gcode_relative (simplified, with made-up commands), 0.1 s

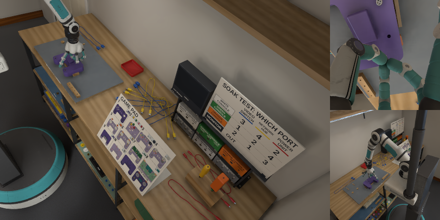R 550 29 894, 0 -1 -100, 32 -95 1, 3, tips 0 -9 132, 102 -33 138, 7 8 133, -7 7 133, -101 -32 138. Base. Camera 40 -1109 1983, 51 37 -78, 73 -66 17

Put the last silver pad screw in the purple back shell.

G91 G1 X3.6 Y6.2 Z-0.3 A0.0 B0.0 C0.0 S0.0
